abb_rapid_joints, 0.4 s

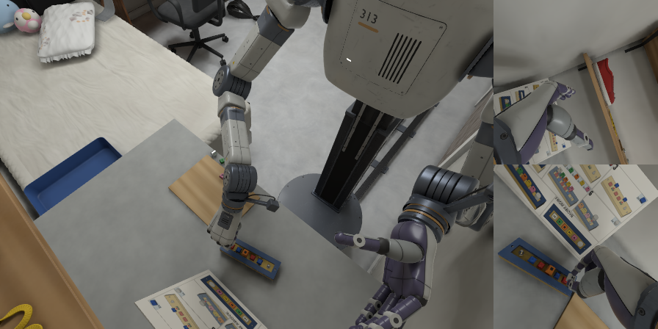R joints 26 25 -55 94 12 -60 41, 529 -75 849, 0 1 -100, 96 26 0, 3, tips 16 33 124, 16 58 126, 7 45 63, -10 43 55, -22 42 51. L joints 3 19 -9 142 -7 -57 131, 526 192 1257, 79 -59 14, -61 -75 26, 96, tips 15 12 123, 21 -106 124, 4 -106 125, -13 -107 122, -28 -104 102. Torso joints 838. Base. Camera 652 135 1642, -37 -38 -85, -68 73 -3
T_ROB_R: MoveAbsJ [25.9,25.3,-54.6,94.2,12.2,-60.0,41.1], vmax, fine, tool0;
T_ROB_R: g_MoveTo 3.2;
T_ROB_R: Set_thumb [16.3,33.4,124.5];
T_ROB_R: Set_index [15.8,57.9,125.6];
T_ROB_R: Set_middle [6.8,45.3,62.6];
T_ROB_R: Set_ring [-9.7,42.6,55.5];
T_ROB_R: Set_little [-22.1,41.9,50.8];
T_ROB_L: MoveAbsJ [3.1,18.9,-8.8,141.7,-6.9,-56.9,130.5], vmax, fine, tool0;
T_ROB_L: g_MoveTo 96.0;
T_ROB_L: Set_thumb [15.0,12.0,123.1];
T_ROB_L: Set_index [21.1,-105.6,124.2];
T_ROB_L: Set_middle [4.0,-106.2,125.3];
T_ROB_L: Set_ring [-12.6,-106.9,121.5];
T_ROB_L: Set_little [-28.2,-104.4,102.2];
Set_torso [837.9];
Set_base [0.0,0.0,0.0];

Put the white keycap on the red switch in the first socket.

T_ROB_R: MoveAbsJ [25.6,24.8,-54.5,93.7,10.9,-60.1,41.9], vmax, fine, tool0;
T_ROB_R: g_MoveTo 0.0;
T_ROB_R: Set_thumb [18.1,48.1,120.0];
T_ROB_R: Set_index [18.8,43.6,120.4];
T_ROB_R: Set_middle [6.8,45.2,62.4];
T_ROB_R: Set_ring [-9.9,42.4,55.5];
T_ROB_R: Set_little [-21.7,41.4,51.2];
Set_base [-0.1,0.0,0.0];
